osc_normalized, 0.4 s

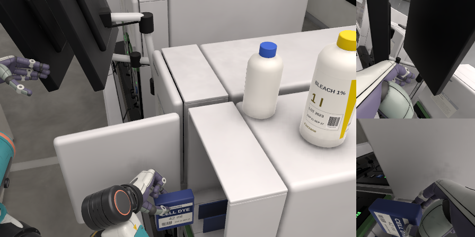R 257 -392 1472, 49 -49 -72, 72 70 1, 26, tips 15 26 122, 24 66 123, 6 66 123, -8 28 64, -17 31 56. L 300 16 1666, 36 -83 -43, -92 -40 0, 93, tips 15 10 122, 21 -103 119, 4 -105 123, -13 -106 119, -28 -102 98. Camera -200 -714 2166, 67 41 -62, 51 -86 -1

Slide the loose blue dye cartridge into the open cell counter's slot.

[-0.002, 0.001, -0.133, 0.000, 0.000, 0.000, 0.77, 0.000, 0.000, 0.000, 0.000, 0.000, 0.000, 0.000, 0.000, 0.000, 0.000, 0.000, 0.000, 0.000, 0.000, 0.000, -0.005, 0.000, -0.136, 0.000, 0.000, 0.000, -1.00, 0.000, 0.000, 0.000, 0.000, 0.000, 0.000, 0.000, 0.000, 0.000, 0.000, 0.000, 0.000, 0.000, 0.000, 0.000]
